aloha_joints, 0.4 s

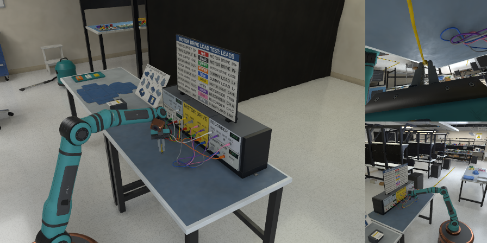R joints -8 18 88 -34 103 130, 744 -28 98, -36 -61 -71, 86 -51 0, 11. Camera -125 -1305 1070, 56 69 -46, 77 -64 -2
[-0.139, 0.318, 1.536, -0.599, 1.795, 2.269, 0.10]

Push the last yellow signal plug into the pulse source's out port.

[-0.204, 0.305, 1.354, -0.699, 1.846, 1.998, 0.00]
